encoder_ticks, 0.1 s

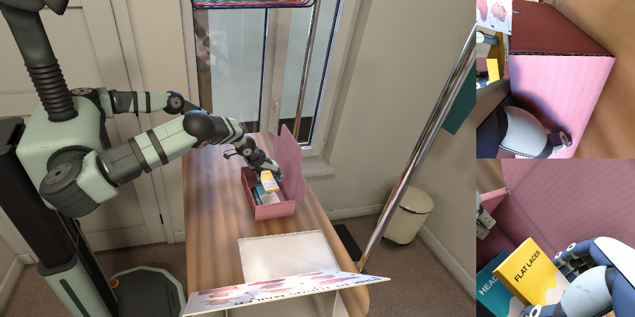R joints 109 -3 39 69 42 2 -5, 640 -52 963, -1 -1 -100, 99 -11 -1, 49, tips 13 9 104, 18 71 105, 3 71 105, -10 71 102. L joints 85 10 23 43 -32 -21 -101, 672 66 885, 56 -14 -82, 7 99 -13, 4, tips 7 -30 104, 19 -45 104, 3 -48 104, -10 -50 102. Torso joints 808. Base. Camera 246 -749 1661, 29 74 -60, 93 -36 1
3286,2013,2496,2834,2529,2072,1991,49,13,9,104,18,71,105,3,71,105,-10,71,102,3015,2157,2314,2536,1680,1808,894,4,7,-30,104,19,-45,104,3,-48,104,-10,-50,102,808,0,0,2048

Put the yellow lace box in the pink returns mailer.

3252,2001,2483,2802,2514,2078,1987,34,14,33,100,18,57,104,3,64,104,-10,67,102,3012,2156,2316,2531,1680,1806,894,0,12,-49,97,17,-37,101,3,-41,101,-10,-47,101,808,0,0,2048
